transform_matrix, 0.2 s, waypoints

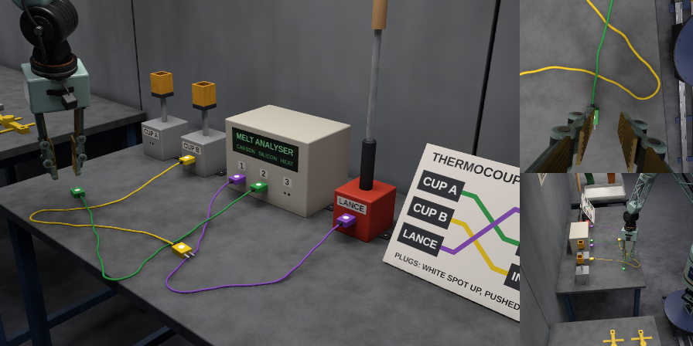R 458 -418 99, 20 14 -97, -57 82 0, 38. Base. Camera -662 -993 585, 91 11 -39, 11 -99 0
matrix: -0.795 -0.573 0.197 0.458 -0.555 0.819 0.143 -0.418 -0.243 0.004 -0.970 0.099; gripper: 0.038
base: 0.000 0.000 0.000

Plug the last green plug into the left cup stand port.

matrix: -0.745 -0.636 0.201 0.492 -0.613 0.772 0.169 -0.420 -0.262 0.003 -0.965 0.099
base: 0.000 0.000 0.001
